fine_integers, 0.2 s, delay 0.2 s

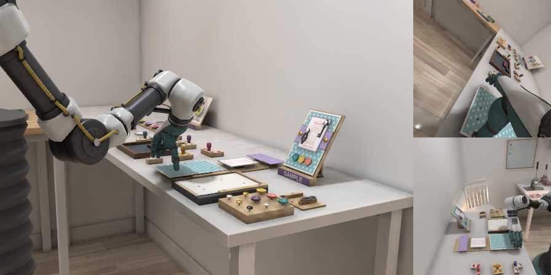R 538 -173 43, 0 1 -100, 46 89 1, 96, tips 15 -27 114, 21 122 114, 4 122 115, -13 123 112, -29 119 91. Base. Camera -464 -993 379, 81 55 -20, 56 -83 1
53836,-17286,4261,7467,30513,203,9600,1475,-2673,11443,2100,12164,11416,414,12235,11520,-1251,12297,11154,-2881,11879,9053,0,0,0

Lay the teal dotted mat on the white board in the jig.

53915,-17321,1740,7325,30500,122,9600,1485,-2816,11364,2093,12217,11388,412,12276,11505,-1258,12293,11161,-2868,11918,9095,-2,4,1
